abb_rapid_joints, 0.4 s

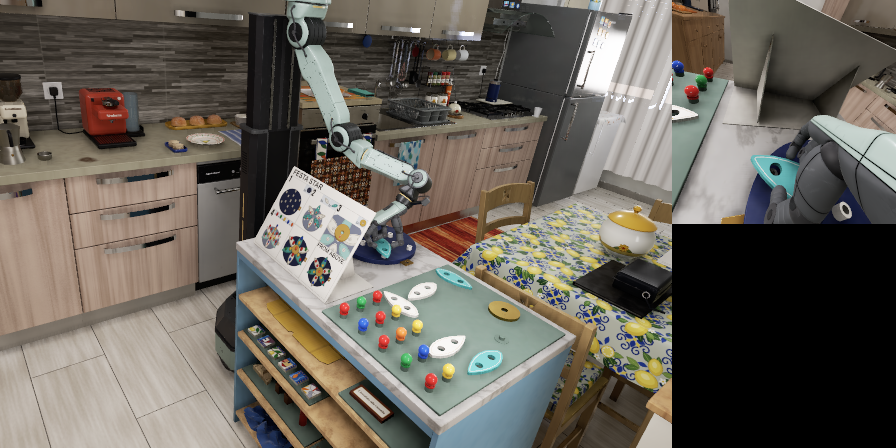R joints -13 29 56 -35 -99 137, 645 -17 47, 25 -11 -96, -50 -87 -3, 29, tips 22 23 130, 22 88 131, 8 54 75, -14 52 67. Torso joints 816. Base. Camera 1628 -1123 812, -68 60 -43, 62 78 11
MoveAbsJ [-12.5,29.1,55.8,-35.3,-99.2,136.6], vmax, fine, tool0;
g_MoveTo 29.0;
Set_thumb [21.8,23.1,130.2];
Set_index [21.9,88.4,131.0];
Set_middle [7.8,54.0,75.5];
Set_ring [-13.5,51.5,67.1];
Set_torso [815.9];
Set_base [0.0,0.0,0.0];

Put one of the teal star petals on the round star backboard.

MoveAbsJ [-12.4,29.8,54.2,-34.8,-98.2,137.1], vmax, fine, tool0;
g_MoveTo 14.2;
Set_thumb [22.4,32.5,127.6];
Set_index [23.2,78.7,127.6];
Set_middle [7.8,53.6,75.7];
Set_ring [-13.5,51.6,67.1];
Set_base [-0.1,0.0,0.0];
